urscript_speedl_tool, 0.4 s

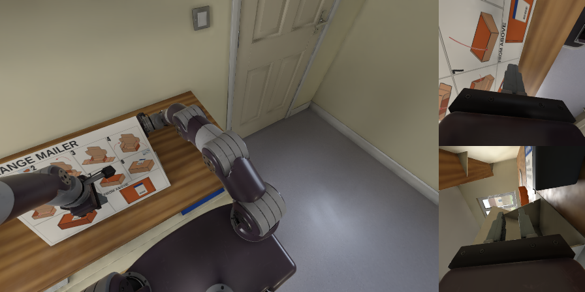R -415 538 419, -85 -1 -53, -2 100 0, 30. L -374 549 177, -11 98 17, 51 20 -84, 0. Base. Head -32 54. Camera 666, 0 81 58, 100 0 0

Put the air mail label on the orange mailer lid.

speedl(in_tool([0.018, 0.118, 0.009, 0.00, 0.02, 0.00]), a=5) # right
rq_move(174) # right
speedl(in_tool([0.000, 0.000, 0.000, 0.00, 0.00, 0.00]), a=5) # left
rq_move(255) # left
set_base([0.000, 0.000, 0.000])
set_head([0.00, 0.00])
